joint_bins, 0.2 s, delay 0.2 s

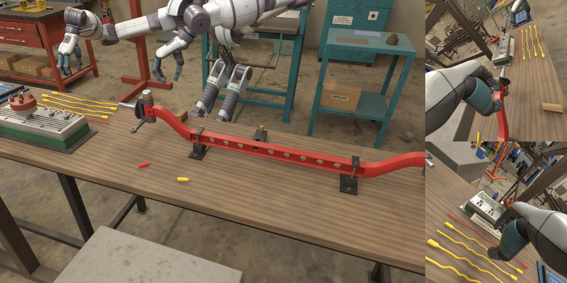R joints 99 48 -47 100 62 -83 17, 824 -256 1024, 3 -6 -100, 93 37 1, 55, tips 21 21 153, 30 96 155, 6 96 154. L joints 2 122 32 106 125 -44 -16, 713 313 1096, 1 1 -100, -74 67 0, 27, tips 22 -36 152, 30 -83 154, 6 -85 154. Torso joints 358. Base. Camera 1494 1160 1578, -64 -51 -58, -62 78 -1

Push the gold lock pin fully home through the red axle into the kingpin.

128 127 128 128 128 128 128 117 128 128 128 128 128 128 128 128 128 151 104 112 138 114 114 127 81 128 128 128 128 128 128 128 128 128 128 128 128 128
